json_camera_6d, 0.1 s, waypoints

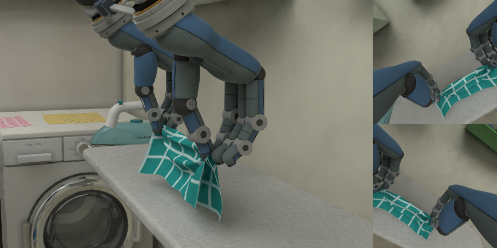R 43 39 713, -1 98 19, 92 -6 39, 0, tips 29 67 194, 37 90 198, 6 78 198, -22 81 194. L -52 -3 928, -1 98 18, -92 6 -40, 0, tips 28 -66 198, 38 -90 199, 6 -81 200, -22 -80 194. Camera 1189, 3 -98 -18
{"right": {"position": [0.043, 0.039, 0.713], "rotation": [-0.395, -0.174, 0.902, 0.919, -0.065, 0.389], "gripper": 0.000, "thumb": [0.029, 0.067, 0.194], "index": [0.037, 0.090, 0.198], "middle": [0.006, 0.078, 0.198], "ring": [-0.022, 0.081, 0.194]}, "left": {"position": [-0.052, -0.003, 0.928], "rotation": [0.403, 0.165, -0.900, -0.915, 0.063, -0.398], "gripper": 0.000, "thumb": [0.028, -0.066, 0.198], "index": [0.038, -0.090, 0.199], "middle": [0.006, -0.081, 0.200], "ring": [-0.022, -0.080, 0.194]}}

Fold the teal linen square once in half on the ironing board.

{"right": {"position": [-0.025, 0.049, 0.686], "rotation": [-0.397, -0.180, 0.900, 0.918, -0.046, 0.395], "gripper": 0.000, "thumb": [0.030, 0.089, 0.185], "index": [0.036, 0.075, 0.193], "middle": [0.008, 0.071, 0.194], "ring": [-0.022, 0.081, 0.194]}, "left": {"position": [-0.121, 0.008, 0.899], "rotation": [0.392, 0.177, -0.903, -0.919, 0.041, -0.391], "gripper": 0.000, "thumb": [0.031, -0.102, 0.183], "index": [0.037, -0.073, 0.192], "middle": [0.008, -0.070, 0.194], "ring": [-0.023, -0.081, 0.194]}}
